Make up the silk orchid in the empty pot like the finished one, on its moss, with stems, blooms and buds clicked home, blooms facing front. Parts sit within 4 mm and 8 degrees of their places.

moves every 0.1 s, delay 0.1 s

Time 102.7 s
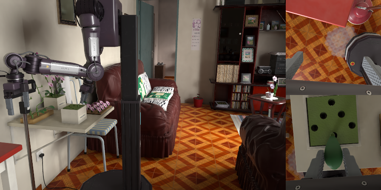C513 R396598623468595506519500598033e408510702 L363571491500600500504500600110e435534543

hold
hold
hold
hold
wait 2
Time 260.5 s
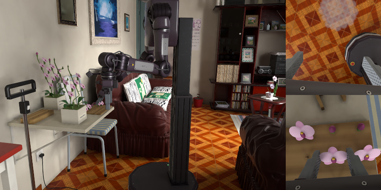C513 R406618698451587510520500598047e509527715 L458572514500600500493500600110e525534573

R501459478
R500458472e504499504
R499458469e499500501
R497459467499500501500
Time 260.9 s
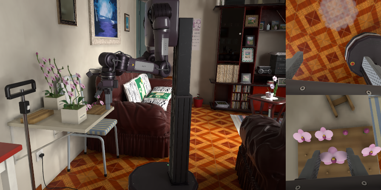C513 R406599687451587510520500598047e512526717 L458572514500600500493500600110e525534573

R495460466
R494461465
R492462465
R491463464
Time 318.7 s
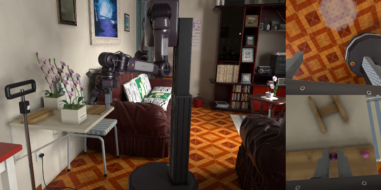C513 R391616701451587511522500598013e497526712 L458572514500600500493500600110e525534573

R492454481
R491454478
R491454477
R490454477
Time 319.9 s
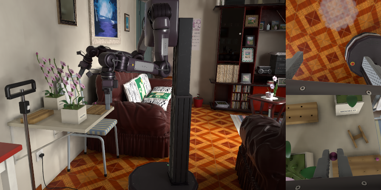C513 R377556669451586511521500598013e485526700 L458572514500600500493500600110e525534573

R490457473
R489458473500499500500
R488459472
R488461471
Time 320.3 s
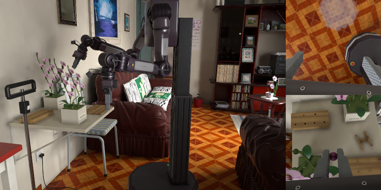C513 R372538657451586511520499598013e474521691 L458572514500600500493500600110e525534573

R489464472
R491477477
R493492483
R497506491
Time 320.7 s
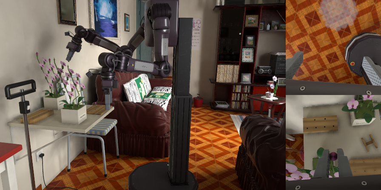C513 R367528646451587511520499598013e465515684 L458572514500600500493500600110e525534573

R500512498
R501510501
hold
hold
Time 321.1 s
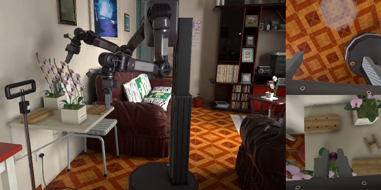C513 R367532645451586511520499598013e465516684 L458572514500600500493500600110e525534573

hold
hold
R502499502
R502499503
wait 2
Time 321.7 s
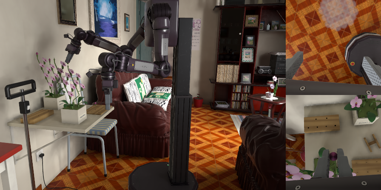C513 R367532645451586511520499598013e466516685 L458572514500600500493500600110e525534573

hold
R501500501
R501502501500501500500
R501503501
R501503501
R502504501
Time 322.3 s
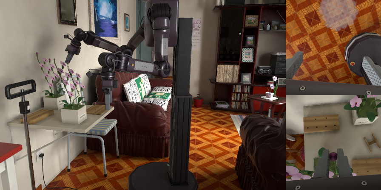C513 R367533645451586511521499598013e466516685 L458572514500600500493500600110e525534573

R502505501
hold
hold
hold
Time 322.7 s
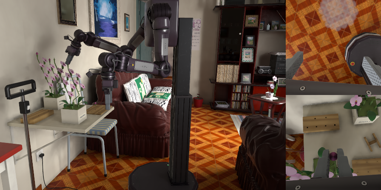C513 R367534645451586511521499598013e466516685 L458572514500600500493500600110e525534573

R501504501
R501508501500500499500
R500510502
R500512502
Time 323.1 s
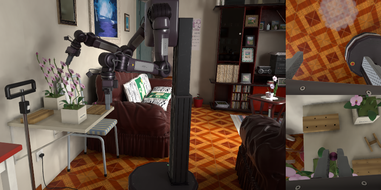C513 R367535645451586511521499598013e466516685 L459572514500600500493500600110e525534573

R500513502
R500512502
R501505501
R502498501500500499500
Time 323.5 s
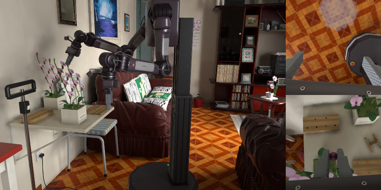C513 R367535645451586511521499598013e466516685 L459572514500600500493500600110e525534573

R502497501
hold
hold
hold
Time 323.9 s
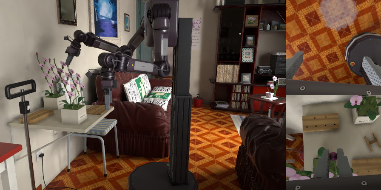C513 R367535645451587511521499598013e466516685 L458572514500600500493500600110e525534573

hold
hold
R502499501
hold
hold
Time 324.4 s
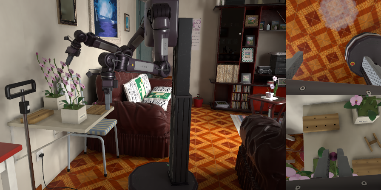C513 R367535645451586511521499598013e466516686 L458572514500600500493500600110e525534573

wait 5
R501499501500500500511
hold
hold
hold
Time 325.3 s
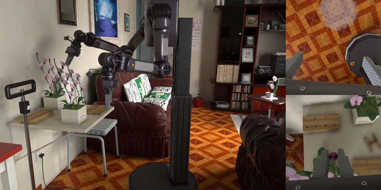C513 R367535645451586511521499598024e466516686 L458572514500600500493500600110e525534573

hold
hold
R506490500
R511481500
R515479501
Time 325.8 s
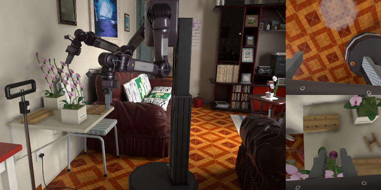C513 R369531645451586511521499598024e467516685 L458572514500600500493500600110e525534573

R518483504
R521497515
R524512527
R525525534
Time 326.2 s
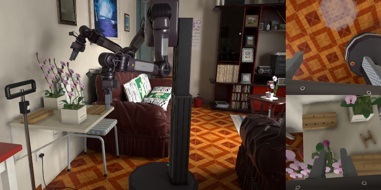C513 R378530650451586511521499598024e474522688 L458572514500600500493500600110e525534573

R523532537
R521535536
R520537535
R519538535
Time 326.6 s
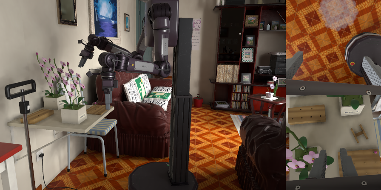C513 R387545666451586511521499598024e490528698 L458572514500600500493500600110e525534573

R518538535
R517538535
R517538535
R516539534
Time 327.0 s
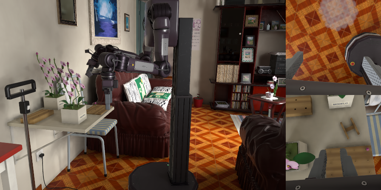C513 R394563682451586511521499598024e505530707 L458572514500600500493500600110e525534573

R515539533
R514540533e520496515
R514541533e516495515
R514541533e513495513
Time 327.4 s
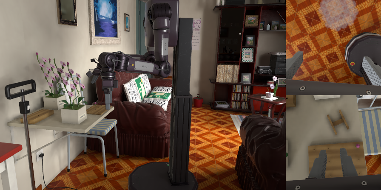C513 R400581696451586511521499598024e514528713 L458572514500600500493500600110e525534573

R513541533499500500500e509495510
R510542531
R508543530
R504543526
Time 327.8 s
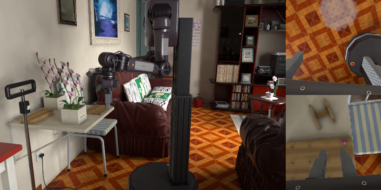C513 R405600710451587510521500598024e517526717 L458571514500600500493500600110e525534573

R499540521
R494530513
R493519505
R496509500
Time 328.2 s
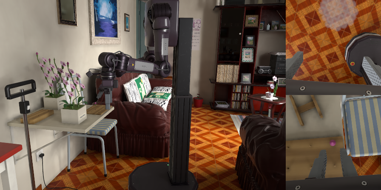C513 R402614717451587510521500598024e511527715 L458572514500600500493500600110e525534573

hold
hold
hold
hold
